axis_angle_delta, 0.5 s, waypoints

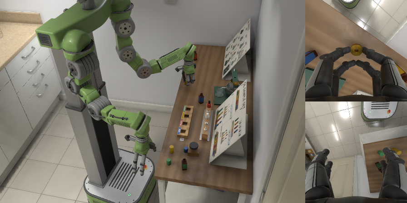R 413 -320 172, 0 0 -100, 0 100 0, 126, tips 18 -74 147, 18 74 147, -18 74 147, -18 -74 147. L 373 453 62, 0 1 -100, -64 77 0, 23, tips 18 20 146, 18 -19 146, -18 -7 142, -18 7 142. Base. Camera 878 -1136 1350, -33 68 -66, 92 39 -6

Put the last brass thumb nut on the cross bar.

right position: 0.0 0.0 0.0; rotation: -0.47 0.88 0.02 0.1; index: 0.0 0.0 0.0; middle: 0.0 0.0 0.0; ring: 0.0 0.0 0.0
left position: 3.1 4.6 5.2; rotation: -0.01 0.00 1.00 48.8; gripper: 0.8; thumb: 0.0 -1.2 -0.4; index: 0.0 1.7 -0.6; middle: 0.0 0.2 -0.2; ring: 0.0 -0.2 -0.2
base: 0.0 0.0 0.0
